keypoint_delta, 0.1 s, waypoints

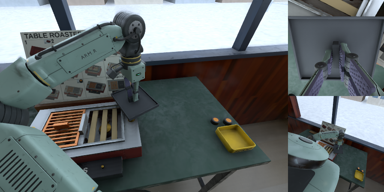R -40 329 384, 0 100 1, -55 -1 83, 12. Base. Camera 477, 0 65 76, 100 0 0

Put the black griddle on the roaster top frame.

R410495430486500504513500491 B500499500
